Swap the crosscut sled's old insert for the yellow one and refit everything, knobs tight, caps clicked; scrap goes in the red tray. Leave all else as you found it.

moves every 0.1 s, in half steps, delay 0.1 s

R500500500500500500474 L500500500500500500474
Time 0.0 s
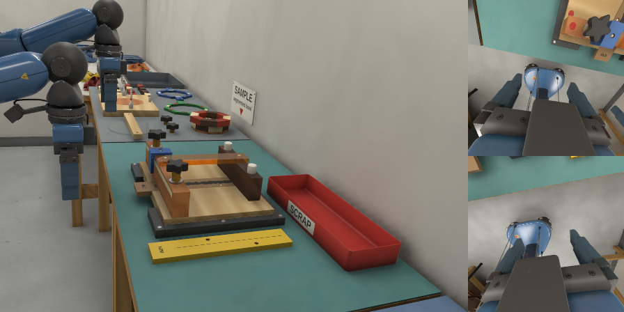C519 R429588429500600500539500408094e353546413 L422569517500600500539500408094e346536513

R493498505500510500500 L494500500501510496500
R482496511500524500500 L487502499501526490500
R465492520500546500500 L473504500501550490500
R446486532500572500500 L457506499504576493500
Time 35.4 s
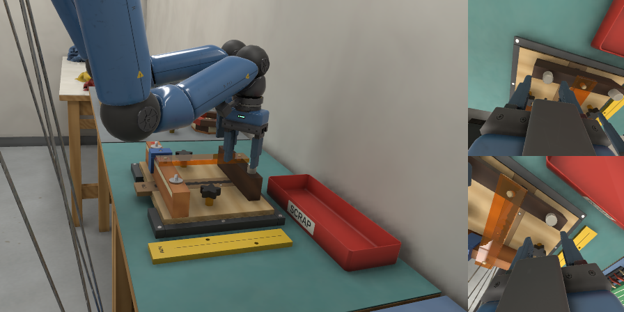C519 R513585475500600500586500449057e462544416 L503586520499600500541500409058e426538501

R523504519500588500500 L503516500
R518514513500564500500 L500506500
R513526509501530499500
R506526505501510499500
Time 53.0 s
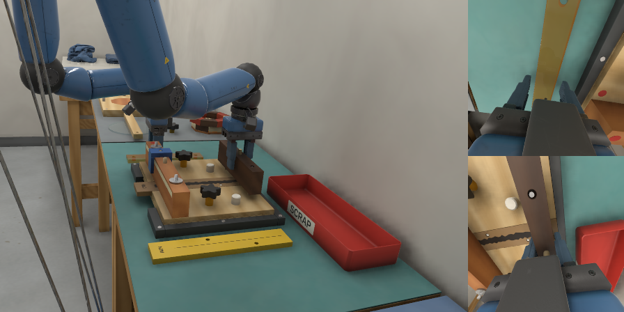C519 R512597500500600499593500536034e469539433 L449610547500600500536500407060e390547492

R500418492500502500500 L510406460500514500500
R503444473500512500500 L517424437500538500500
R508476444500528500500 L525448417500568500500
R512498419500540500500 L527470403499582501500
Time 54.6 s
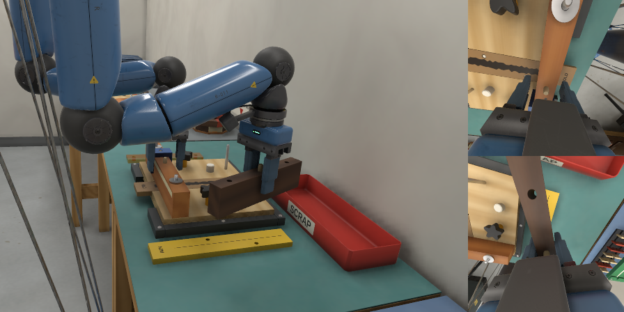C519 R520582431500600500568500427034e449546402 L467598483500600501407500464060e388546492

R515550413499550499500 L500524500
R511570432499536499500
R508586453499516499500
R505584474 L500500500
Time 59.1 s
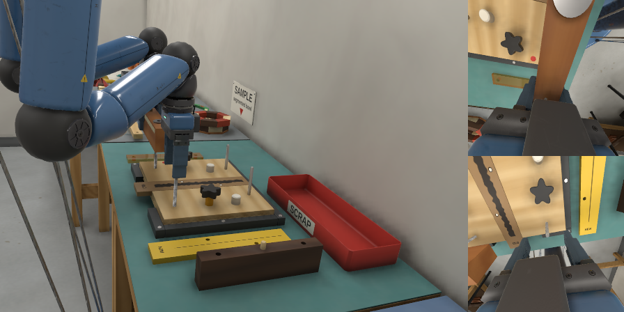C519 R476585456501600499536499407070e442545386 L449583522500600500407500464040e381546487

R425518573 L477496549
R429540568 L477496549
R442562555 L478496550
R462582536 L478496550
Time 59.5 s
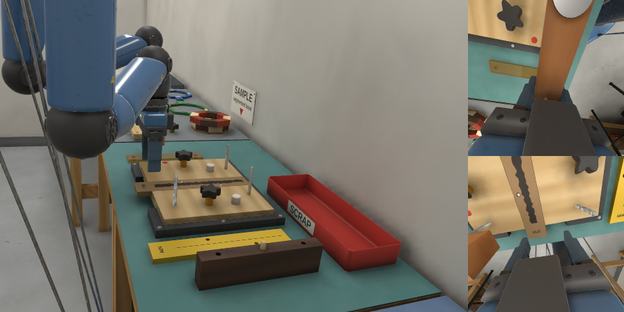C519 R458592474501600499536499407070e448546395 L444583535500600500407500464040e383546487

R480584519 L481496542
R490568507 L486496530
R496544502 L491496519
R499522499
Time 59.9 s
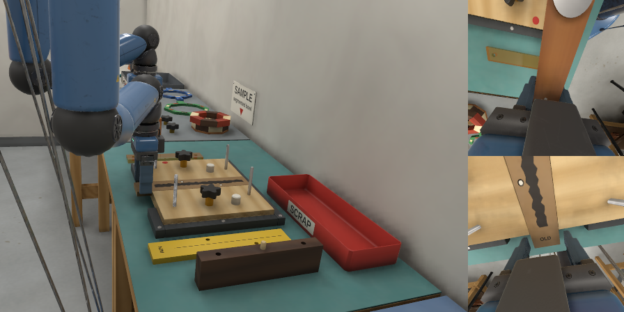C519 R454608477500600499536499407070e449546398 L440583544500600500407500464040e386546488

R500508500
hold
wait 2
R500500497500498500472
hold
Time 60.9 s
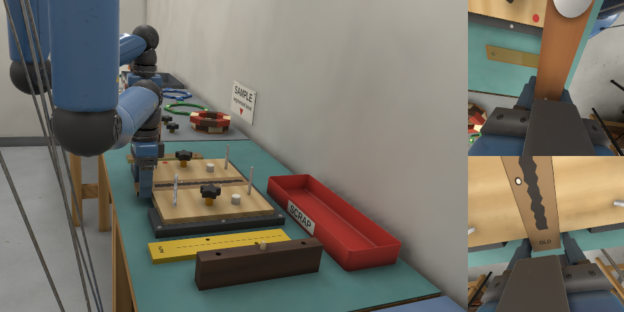C519 R454610477500600500537500407057e449546398 L440583544500600500407500464040e387546489

hold
hold
R500494500
R500484500
R500466500
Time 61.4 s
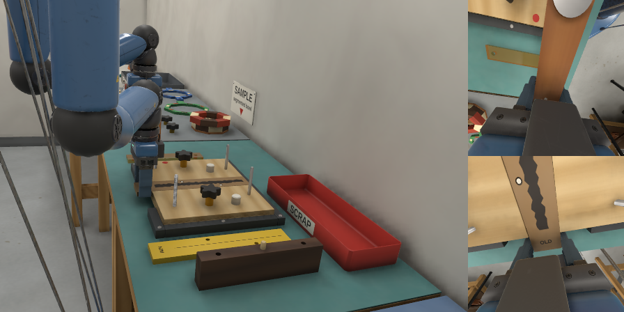C519 R454609477500600500537500407056e449546398 L440583544500600500407500464040e387546489

R500446500
R511428497500498497500
R529414489500494497500
R551424477500482500500
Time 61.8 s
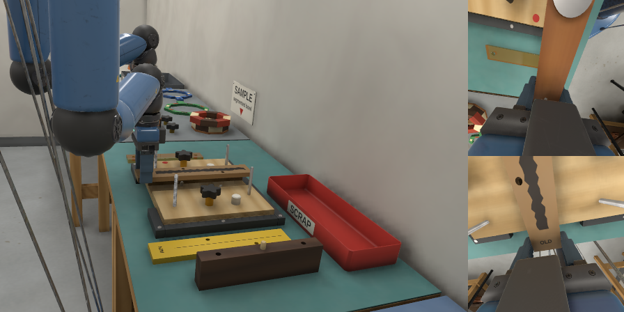C519 R455598477500600500537500407056e449546398 L440583544500600500407500464040e387546489

R575448466500466500500
R592468459500460497500
R597482456500460497500
R597490459500460497500
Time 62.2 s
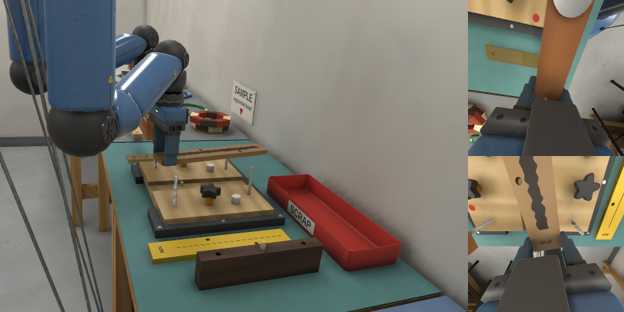C519 R470585471499600500557501418056e448546396 L440583544500600500407500464040e387546489

R599494460500462497500
R602496463500462497500
R602498463500462497500
R602498466498462496500
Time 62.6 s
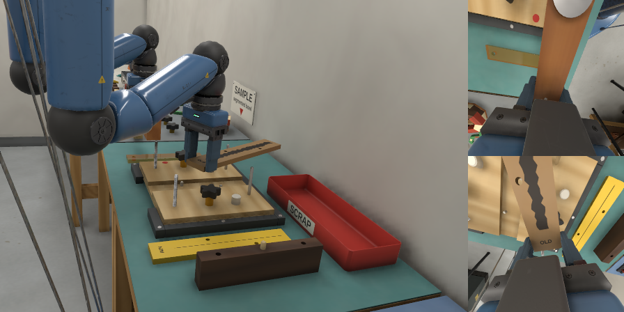C519 R492584462498600500579501438056e447546399 L440583544500600500407500464040e387546489

R602500466500462497500
R603500467500462497500
R605500469500462497500
R605500471501462499500
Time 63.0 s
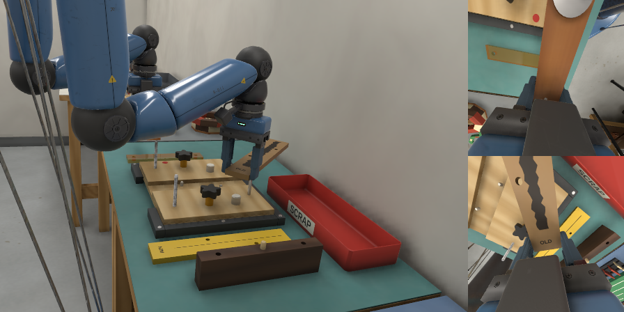C519 R514584454499600499593501464056e454546406 L440583544500600500407500464040e387546489

R605502471501462499500
R605508474501462496500
R604516476501462496500
R601524479501464499500
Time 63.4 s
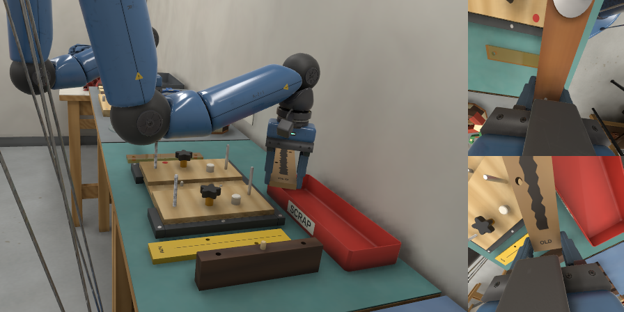C519 R534584448499600499599501489056e468544412 L440583544500600500407500464040e387546489

R600534480501464499500
R598540482501464499500
R594542483501466499500
R581536485501472499500
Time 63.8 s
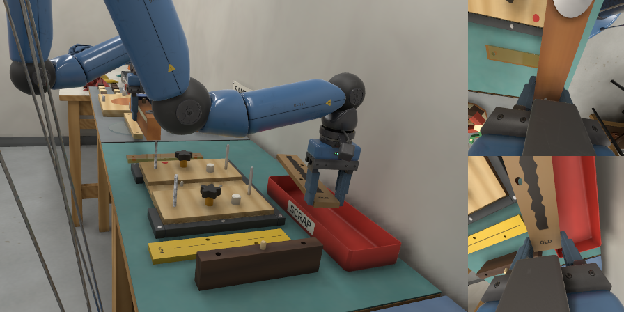C519 R559592443499600499598501520056e485538415 L440583544500600500407500464040e387546489

R559524489501478499500
R535514494501486499500
R513508498
R500504500
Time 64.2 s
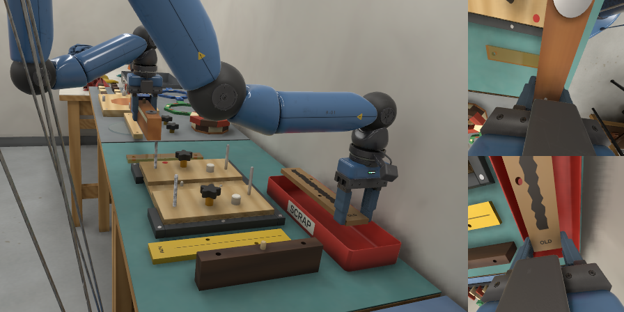C519 R573598440500600499593501537056e497532417 L440583544500600500407500464040e387546489

R497502500503500500500
hold
hold
R500510500
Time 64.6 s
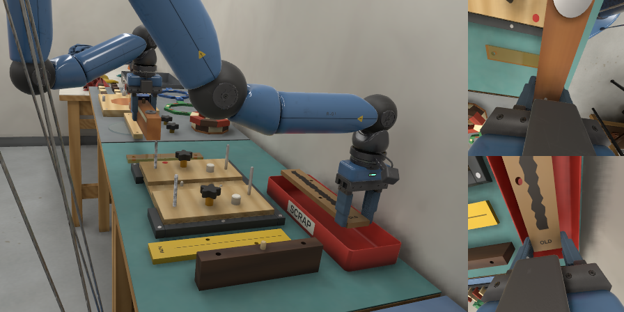C519 R573599440500600499593500537056e497532417 L440583544500600500407500464040e387546489

R499524499
R499544499
R499556499
R500546500
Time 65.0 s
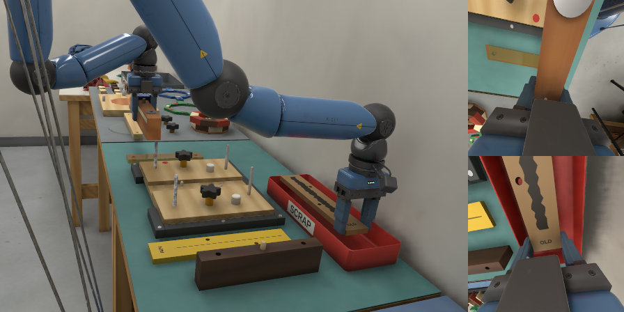C519 R573605440500600499593500537056e498531417 L440583544500600500407500464040e387546489

R500528500
R500516500
R500510500
R499504499
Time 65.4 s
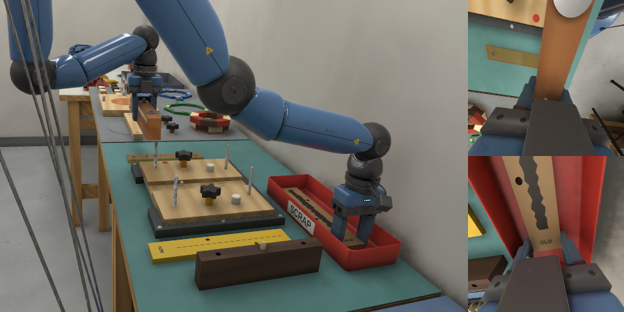C519 R573613440500600499593500537056e500530418 L440583544500600500407500464040e387546489

hold
hold
hold
R500500500500500500517
hold
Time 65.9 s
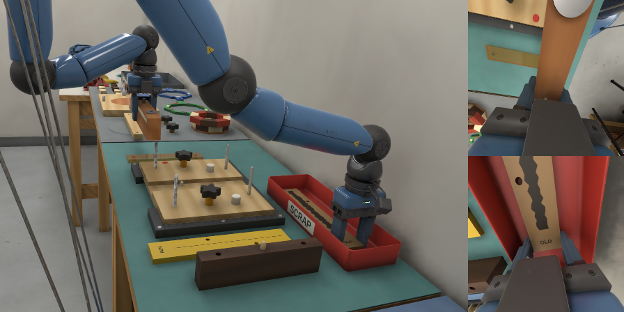C519 R573614440500600500593500537056e500529418 L440583544500600500407500464040e387546489

hold
hold
hold
hold
R499488499
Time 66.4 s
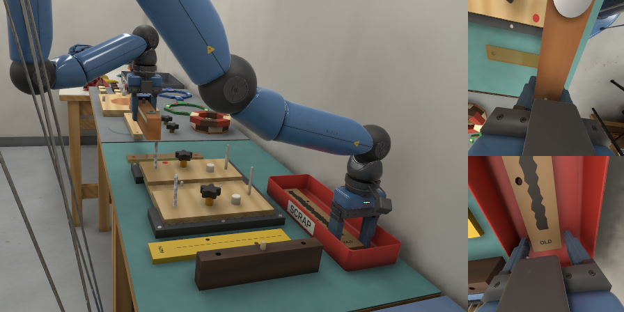C519 R573614440500600500593500537073e500529418 L440583544500600500407500464040e387546489

R499472499
R499450499
R497430500
R483434495500508500500
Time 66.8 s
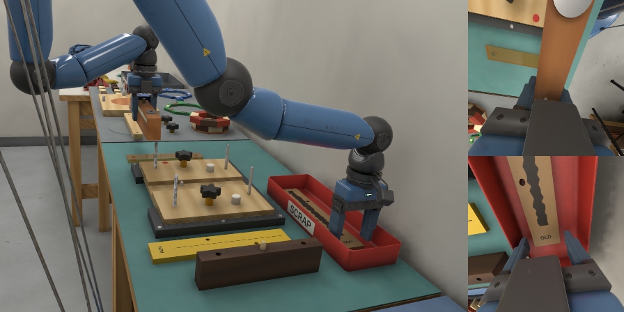C519 R573608440500600500593500537073e498531417 L440583544500600500407500464040e387546489

R460460490500520500500
R433486485500530500500
R410498480500540500500
R397502476500548503500
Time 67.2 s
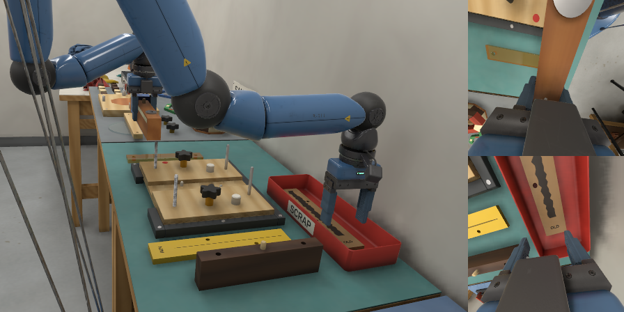C519 R565598438501600500597499524073e488537414 L440583544500600500407500464040e387546489

R394504473500550503500
R394504473500548500500
R394504476500548500500
R394504476501548501500
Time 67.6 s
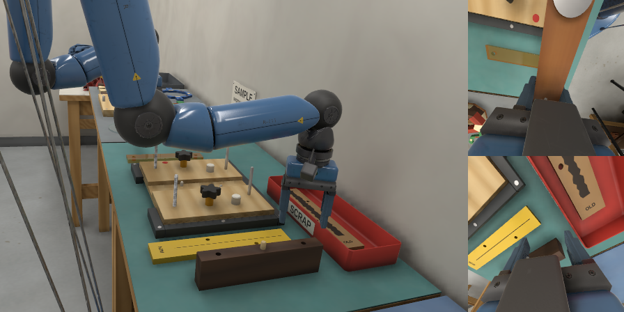C519 R545598434500600500600500492073e466545408 L440583544500600500407500464040e387546489

R396504475501548501500
R396504475499548501500
R396504475499548501500
R396504475501548501500
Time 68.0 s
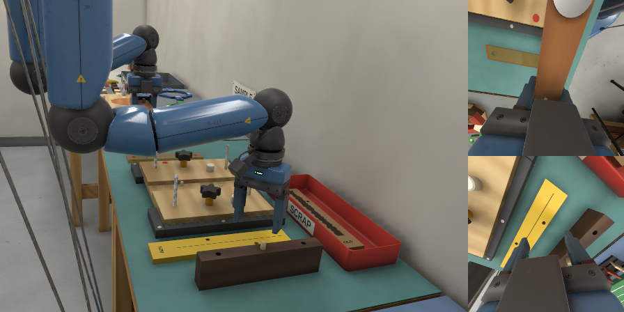C519 R521599429501600500590499456073e444546400 L440583544500600500407500464040e387546489

R397504476501548501500
R397502476500548500500
R396502475500548500500
R403508476500546500500
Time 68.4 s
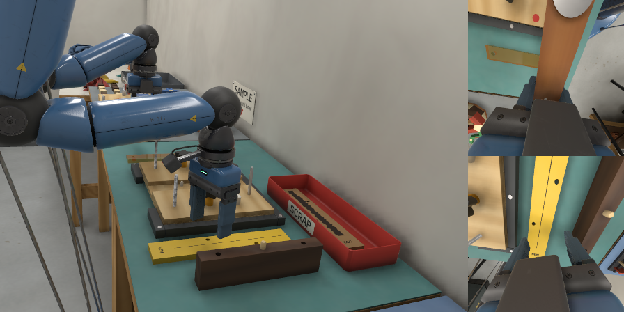C519 R495600423501600500564499423073e422541390 L440583544500600500407500464040e387546489

R414518481501544501500
R437528486501532501500
R469538493
R489536498
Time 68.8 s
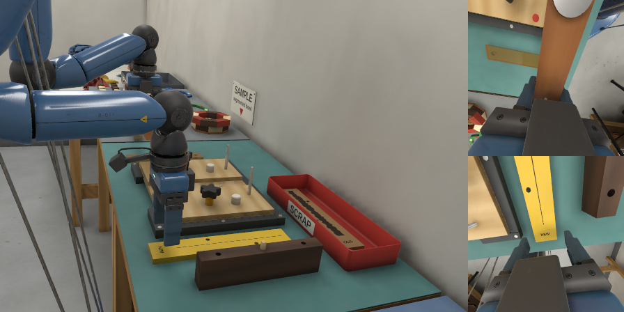C519 R477604419501600500538500407073e409533377 L440583544500600500407500464040e387546489

R499520499
R500508500500500500500
hold
hold
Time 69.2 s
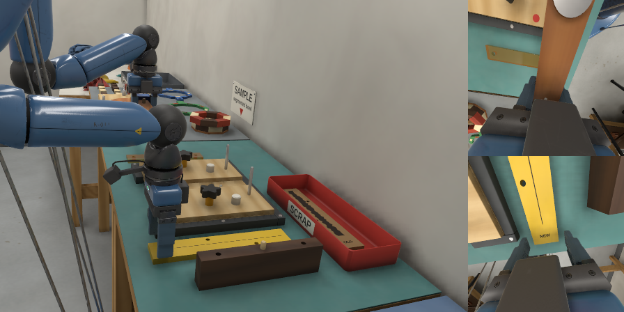C519 R476609418500600500537500407073e409533376 L440583544500600500407500464040e387546489

hold
R500510500
R500522500500502500500
R499524501
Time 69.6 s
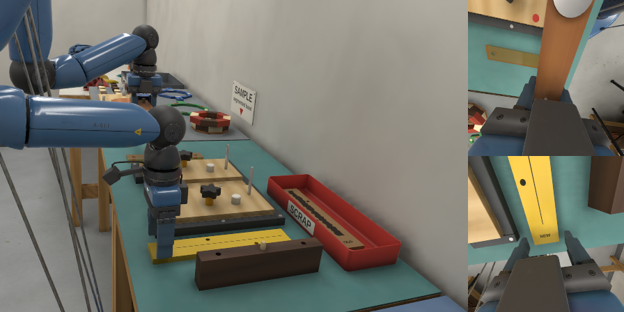C519 R475610419500600500537500407073e410533376 L440583544500600500407500464040e387546489

R499520501
R500512500
R500506500
R500502500
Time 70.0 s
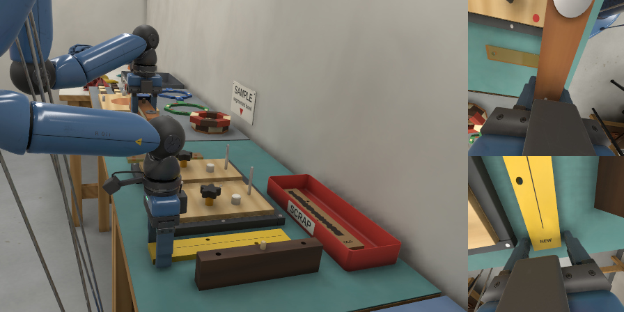C519 R475614419500600500536500407073e411534376 L440583544500600500407500464040e387546489

hold
hold
R500500500500500500470
hold
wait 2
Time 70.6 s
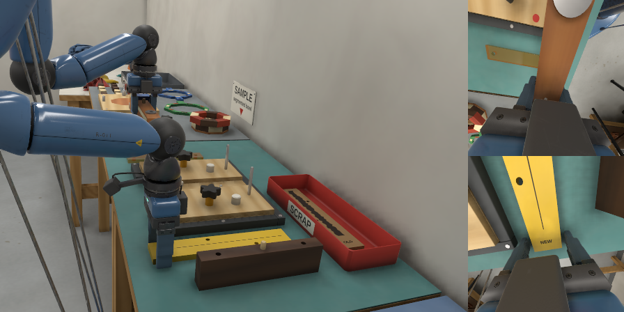C519 R475615419500600500536500407072e411534376 L440583544500600500407500464040e387546489

hold
hold
R499494499
R499482499
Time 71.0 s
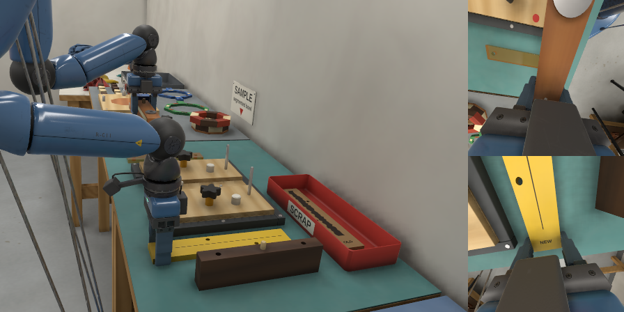C519 R475615419500600500536500407056e411534376 L440583544500600500407500464040e387546489

R500464500
R500444500
R497422506
R495406514
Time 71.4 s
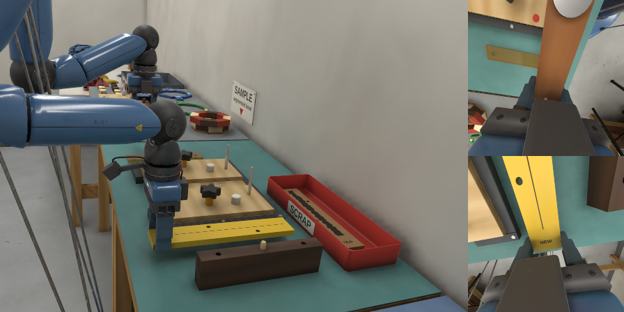C519 R475605419500600500536500407056e410533376 L440583544500600500407500464040e387546489

R489410533500500500500
R480430557
R472450578
R469468593
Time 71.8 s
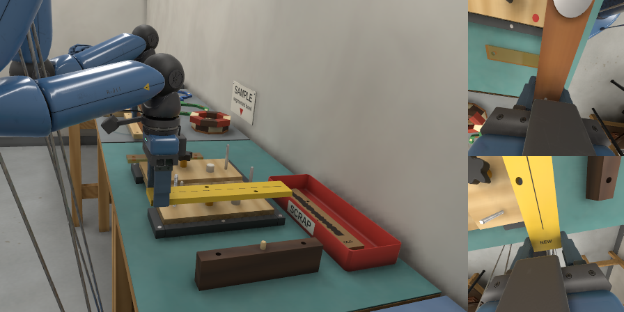C519 R471587429500600499536499407056e418534368 L440583544500600500407500464040e387546489

R465482601
R461492605
R459500607
R461504605
